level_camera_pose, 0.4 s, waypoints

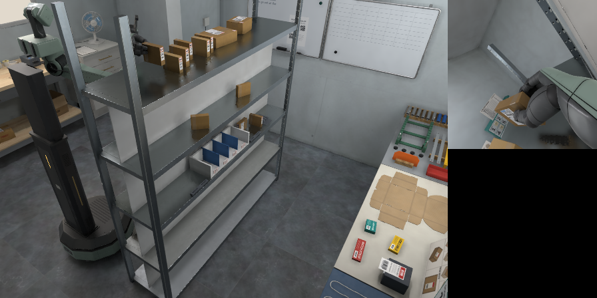R -386 549 1639, 85 18 -50, -51 0 -86, 26, tips 19 33 148, 30 78 150, 8 78 150, -14 51 68. Base. Camera 1440, 0 58 81, 100 -1 0
R403637660585518450449500414026t500500500i500500500m500500500r500500500 B500500500

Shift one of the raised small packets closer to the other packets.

R404639660581518445444500417011t502517496i499493498m500492497r500499501
